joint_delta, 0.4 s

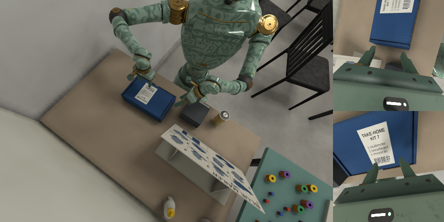R joints 96 71 -84 115 128 -114 104, 434 -347 139, 1 0 -100, -37 -93 0, 58. L joints 67 -2 -50 86 87 -101 -23, 517 -134 149, 16 -60 -79, -84 34 -42, 70. Torso joints 299. Base. Camera 874 -194 897, -36 0 -93, -17 98 7

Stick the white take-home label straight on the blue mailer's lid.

R535600524469577418418512 L500501499502500499502500 B500500500
